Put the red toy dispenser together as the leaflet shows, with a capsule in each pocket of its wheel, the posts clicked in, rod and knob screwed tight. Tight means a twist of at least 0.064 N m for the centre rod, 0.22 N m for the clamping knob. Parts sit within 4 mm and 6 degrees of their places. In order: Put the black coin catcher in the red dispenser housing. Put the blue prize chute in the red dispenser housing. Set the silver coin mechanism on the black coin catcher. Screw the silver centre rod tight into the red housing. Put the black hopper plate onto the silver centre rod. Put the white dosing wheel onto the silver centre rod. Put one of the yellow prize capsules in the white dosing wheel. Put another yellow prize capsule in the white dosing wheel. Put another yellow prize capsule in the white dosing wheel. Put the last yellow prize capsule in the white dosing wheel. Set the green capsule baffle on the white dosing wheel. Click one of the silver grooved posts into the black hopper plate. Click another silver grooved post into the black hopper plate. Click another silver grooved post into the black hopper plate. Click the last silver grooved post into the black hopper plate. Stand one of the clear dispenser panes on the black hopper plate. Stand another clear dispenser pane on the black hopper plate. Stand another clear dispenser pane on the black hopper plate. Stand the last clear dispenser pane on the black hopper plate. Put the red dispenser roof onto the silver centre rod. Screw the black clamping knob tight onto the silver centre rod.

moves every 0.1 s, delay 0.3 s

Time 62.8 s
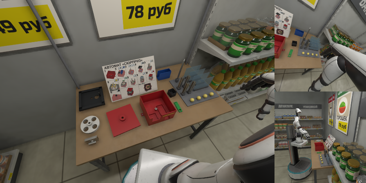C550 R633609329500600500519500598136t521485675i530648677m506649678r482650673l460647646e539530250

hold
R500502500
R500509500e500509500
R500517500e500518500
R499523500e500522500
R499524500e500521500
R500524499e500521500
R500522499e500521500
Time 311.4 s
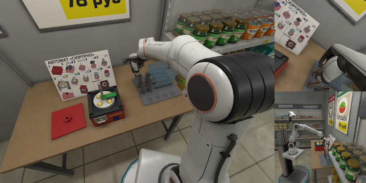C550 R496636407499600500467500594022t521536677i522597678m509562605r486557594l470555585e537536283

R511501511
R511502510501499499500
R511503509
R508508507
R505513504
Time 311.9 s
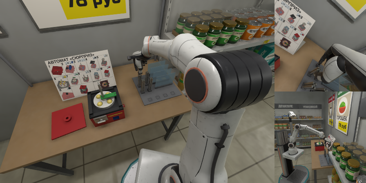C550 R502637413500600500467500594022t521536677i522597678m509562605r486557594l470555585e537538288

R503518501
R502519499
R501516499
R500509499
R500503499
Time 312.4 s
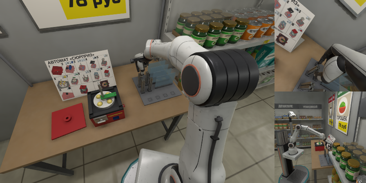C550 R504645416500600500466500594022t521536677i522597678m509562605r486557594l470555585e537540292

hold
R501499499
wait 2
R501498498
R501498498500501500500t500504500i500496500
Rt500507500i500494500
Ri500494500
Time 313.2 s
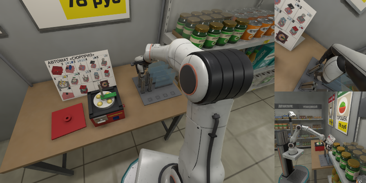C550 R504648416500600501466500594022t521536677i522597678m509562605r486557594l470555585e537540293

Rt500505500i500494500
Rt500505500i500494500
Rt500505500i501493500
Rt500505500i501493500
Rt500501499i500498499
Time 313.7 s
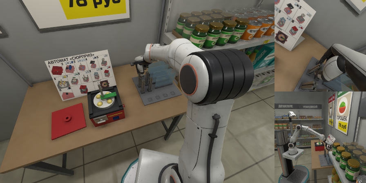C550 R504648416501600500467500595010t522544677i522589679m509562605r486557594l470555585e537540293

R501499498t500507497i500493497m500500499r500500498l500500499
Rt501514495i502487495m500499495r500500496l501500496
Rt502519494i503483494r500500496l501501496
Rm500500495r500500496l501501496
Rm500500495r500500496l501501496
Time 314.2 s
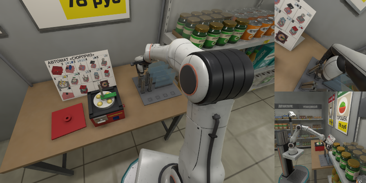C550 R504648416501600500467500594005t521547676i522584678m509562605r486557593l470555584e537540293

Rr500500496
Rm500500496r500501496l500501497
R501498499m500500496r499501496l500501497
R501495499
R500490499t502517495m500500496r499501496l500501497
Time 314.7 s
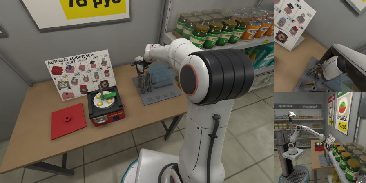C550 R504648416501600501467500595003t522548676i523583678m509562597r486557586l470557578e537540293

R498481498500500501500
R494472496499500501500m500501497r500502498l500501498
R483464491498500501500
R472459486498500501500m500502498r500502499
R463459482497499501500
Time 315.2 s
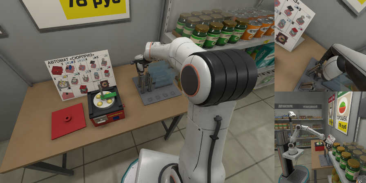C550 R504642415500600500467500595003t522548676i523584678m510562591r486558581l469559573e537539290

R456461479496499501500
R451465477496500501500
R450468476496500502500
R448473475496499502500
R447478475496499502500
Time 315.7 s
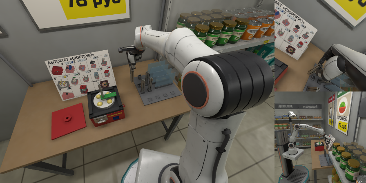C550 R485622407498600496467503594004t522548676i523584678m510564589r486560580l469559573e534536282

R445484474496500502500
R444489473496500502500
R444495473496499502500
R444501473496499502500
R447508475497500502500
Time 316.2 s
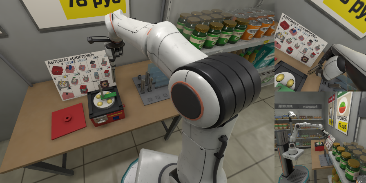C550 R455610393495599489467508594004t522548676i523584678m510565589r486560580l469559573e527537281

R453513478497500503500
R466513483
R480510490499499502500
R492504495
R498500498499500501500
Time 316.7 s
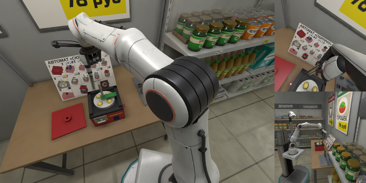C550 R426614379493598483466514593004t522548676i523584678m510565589r486560580l469559573e516541284

hold
hold
R502499500
hold
hold
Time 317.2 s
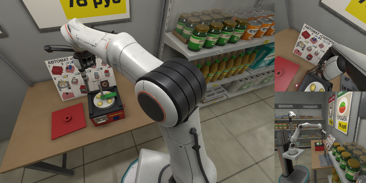C550 R422616377492598482466514593004t522548676i523584678m510565589r486560580l469559573e515541284

R502499500
hold
hold
hold
R500499499501501501500
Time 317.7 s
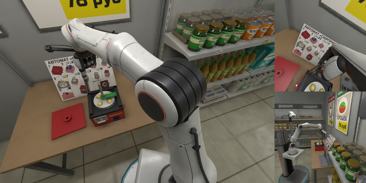C550 R423616378492598482466514593004t522548676i523584678m510565589r486560580l469559573e515541284

R500501498501502501500
R500504498500502501500
R500505499
R502503500
R503501502
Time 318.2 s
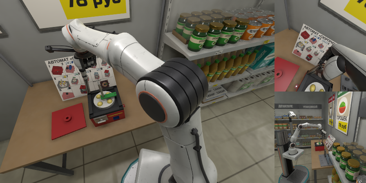C550 R422616378491598483467513594004t522548676i523584678m510565589r486560580l469559573e515541284

R502499502501500500500
R500499499502501500500
R499499496503501499500
R499499494505500498500
R498500493505500498500
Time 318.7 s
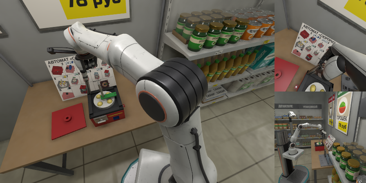C550 R423618378490598483468513594004t522548676i523584678m510565589r486560580l469559573e515541284

R498499493504500498500
R498499494504500498500
R498500494504500498500
R498500493504500498500
R498500493504500498500
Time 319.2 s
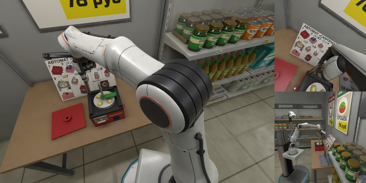C550 R422618376493599491469507595004t522548676i523584678m510565589r486560580l469559573e516539280

R498500493504500498500
R498500493504500498500
R499500495503500498500
hold
hold
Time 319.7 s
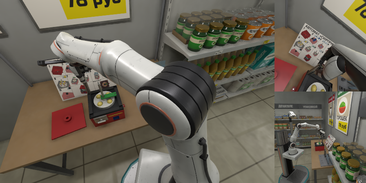C550 R420619373497600498469501595004t522548676i523584678m510565589r486560580l469559573e516538277

hold
hold
hold
R500499498
hold
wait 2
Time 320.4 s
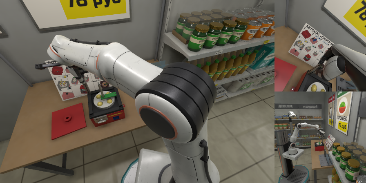C550 R420619372498600500469499595004t522548676i523584678m510565589r486560580l469559573e515539277

R501500500t504524492i504476491
R501502500t504526491i504475490
R501504499i504474490
R501504499
R502504499
R502507500500501500500
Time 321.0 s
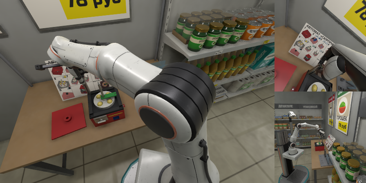C550 R420621372498600500469499595004t522549676i522583678m510564589r486560580l469559573e515539277

R502509500
R501511499
R502511499
R501499500500500500500t502526491r499501499
R501499499
